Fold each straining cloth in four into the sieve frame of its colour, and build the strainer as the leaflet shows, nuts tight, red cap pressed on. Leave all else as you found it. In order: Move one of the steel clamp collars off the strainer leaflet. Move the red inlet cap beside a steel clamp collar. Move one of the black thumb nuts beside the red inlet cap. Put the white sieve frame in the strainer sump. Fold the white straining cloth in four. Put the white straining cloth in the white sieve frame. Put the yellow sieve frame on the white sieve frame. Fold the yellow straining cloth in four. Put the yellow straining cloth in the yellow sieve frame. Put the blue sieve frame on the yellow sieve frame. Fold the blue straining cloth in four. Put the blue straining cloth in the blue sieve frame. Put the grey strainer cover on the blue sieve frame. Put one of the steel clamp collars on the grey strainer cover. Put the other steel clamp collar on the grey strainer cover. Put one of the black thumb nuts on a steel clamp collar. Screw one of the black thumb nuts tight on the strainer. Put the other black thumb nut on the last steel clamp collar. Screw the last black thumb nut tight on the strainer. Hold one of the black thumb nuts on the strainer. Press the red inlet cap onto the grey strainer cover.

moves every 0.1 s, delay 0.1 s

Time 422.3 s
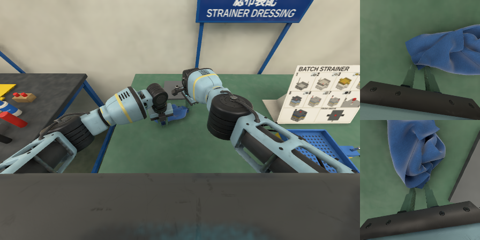C555 R516643371500600500454500589024e533567299 L479644343500600500596500528024e418586295 E500554

Re503501502 L501500500
hold
hold
hold
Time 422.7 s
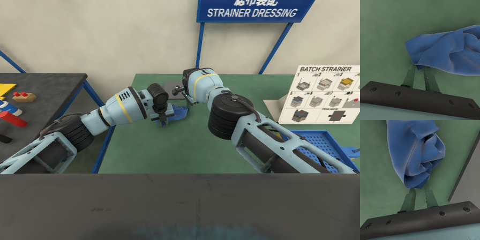C555 R516643371500600499454501589024e533567299 L480643342500600500596500528024e418586295 E500554

hold
hold
hold
hold
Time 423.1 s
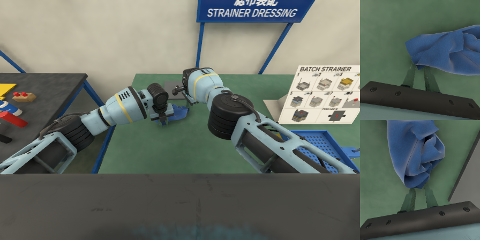C555 R516642371500600499454501589024e534567299 L479643342500600500596500528024e418586295 E500554

hold
R500499501
R501497502
R502495504
R502494504e517498507
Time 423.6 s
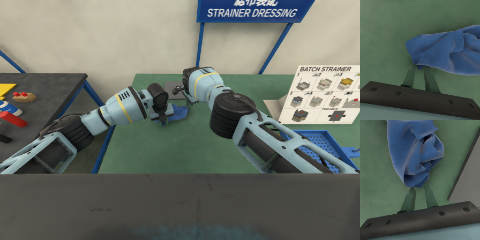C555 R516641372500600499454501589024e537567300 L479643342500600500596500528024e418586295 E500554

R503492504500500501500e520498507
R503491504e523497507
R505489502e527496508
R507490499500500500500e529496507
